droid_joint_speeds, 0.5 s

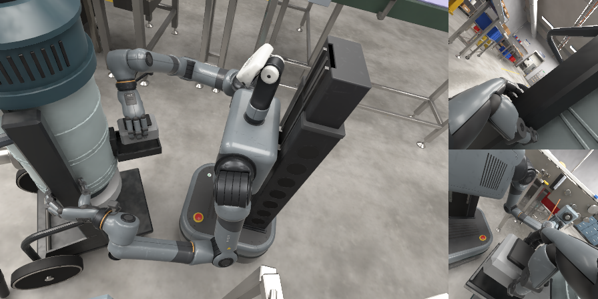R joints 63 38 -32 112 110 -96 -37, 428 18 677, 0 1 -100, -54 84 1, 74, tips 16 0 124, 28 91 125, 6 91 125, -17 91 121. L joints -12 16 19 117 -107 29 -139, 553 288 639, 69 -73 1, -73 -69 -1, 65, tips 17 -5 124, 27 -87 124, 6 -87 125, -16 -88 121. Torso joints 220. Camera 137 597 1416, -2 -61 -79, -97 -18 17

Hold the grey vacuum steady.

[-0.16, -0.02, -0.12, 0.01, -0.17, 0.12, -0.13, 0.38, 0.000, -0.003, 0.001, 0.000, -0.002, -0.001, 0.000, 0.000, 0.000, -0.002, -0.002, 0.000, 0.00, 0.00, 0.00, 0.00, 0.00, 0.00, 0.00, 0.48, 0.000, 0.000, 0.000, 0.000, 0.000, 0.000, 0.000, 0.000, 0.000, 0.000, 0.000, 0.000, 0.000]
